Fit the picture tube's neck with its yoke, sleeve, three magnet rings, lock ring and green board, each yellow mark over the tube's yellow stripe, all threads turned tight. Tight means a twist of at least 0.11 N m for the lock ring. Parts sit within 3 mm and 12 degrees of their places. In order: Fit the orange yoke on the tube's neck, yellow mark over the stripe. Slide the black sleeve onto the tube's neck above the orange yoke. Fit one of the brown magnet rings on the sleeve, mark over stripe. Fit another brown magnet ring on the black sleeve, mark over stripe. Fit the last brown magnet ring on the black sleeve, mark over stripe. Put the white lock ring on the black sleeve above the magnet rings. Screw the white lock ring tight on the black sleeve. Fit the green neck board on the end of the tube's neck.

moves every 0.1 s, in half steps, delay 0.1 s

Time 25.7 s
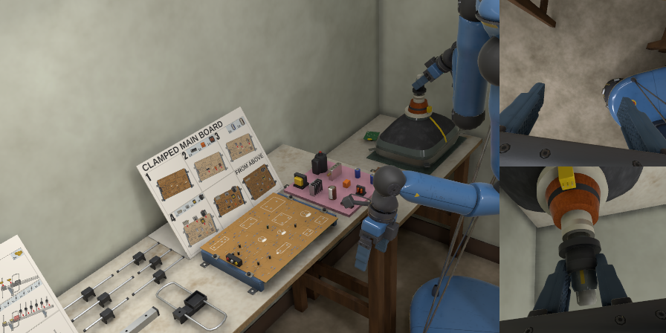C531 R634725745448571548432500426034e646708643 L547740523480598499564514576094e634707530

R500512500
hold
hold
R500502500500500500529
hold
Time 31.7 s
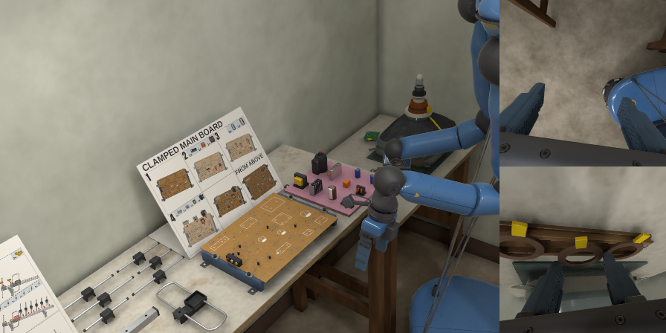C531 R604783695519576563405500530052e659707627 L547740523480598499564514576094e634707530

R474420565500494500500
R474412579500488498500
R481408586502482500500
R491406586502478500500
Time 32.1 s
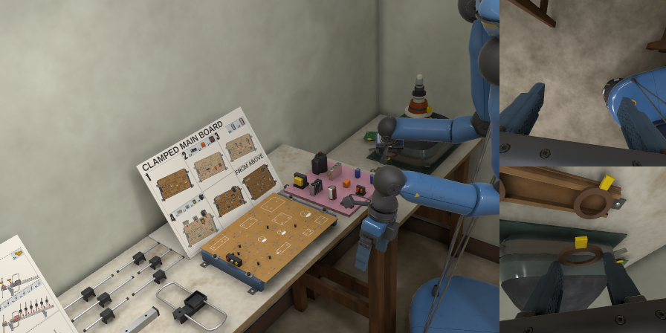C531 R599765710515576563403500523051e654707627 L547740523480598499564514576094e634707530

R503404583502472500500
R514402579500466500500
R523400571500460500500
R528398562502456500500
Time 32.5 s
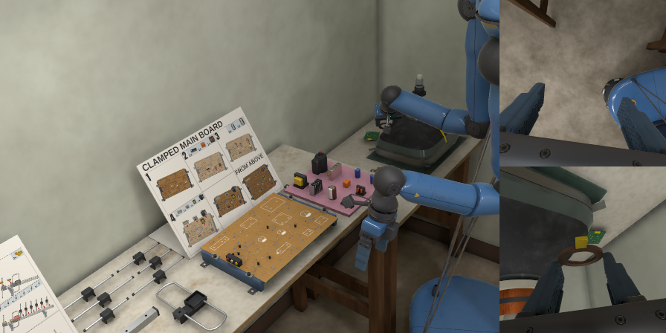C531 R601743728500576565400499501051e649708628 L547740523480598499564514576094e634707530

R533396556502450500500
R538396549502446498500
R543402540502444498500
R550410533500442500500
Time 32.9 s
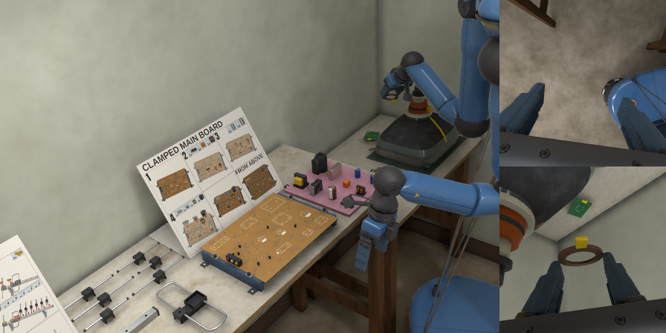C531 R608721739475575561407499463051e644708636 L547740523480598499564514576094e634707530

R561428527500442500500
R572448521500442500500
R575474511500444500500
R573492503500450500500
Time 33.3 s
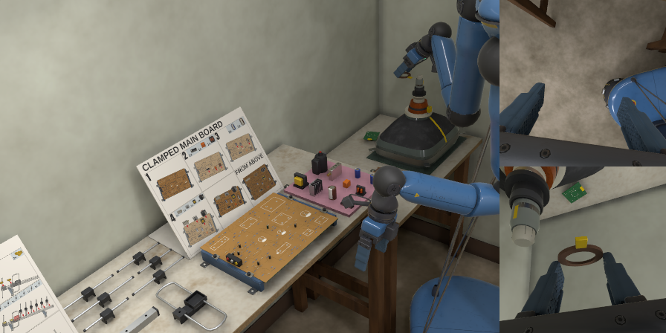C531 R623706745451575544432499427051e647706654 L547740523480598499564514576094e634707530

R555504500500462500500
R536506498500474498500
R516504498500488498500
hold
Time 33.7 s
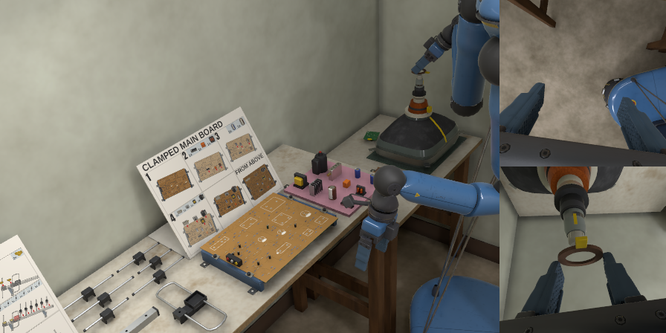C531 R633707745442575531452499412051e651704660 L547740523480598499564514576094e634707530

R500500500500500500500
R500500500
R500502500
R500518500
